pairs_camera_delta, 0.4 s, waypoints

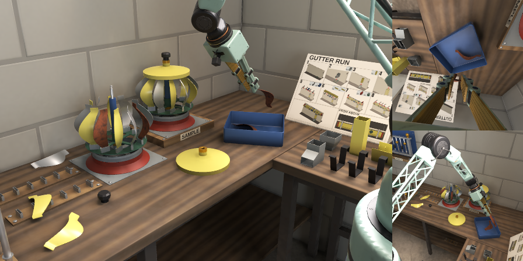R 202 -170 1420, 50 58 64, -66 -23 72, 22. Base. Camera 1371, -1 -92 -38

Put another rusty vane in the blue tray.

position x=+47 y=+46 z=+45 rotation rx=+6.6 ry=+8.9 rz=+0.2 grip=-11 | base forward=+0 left=+0 turn_left=+0.0
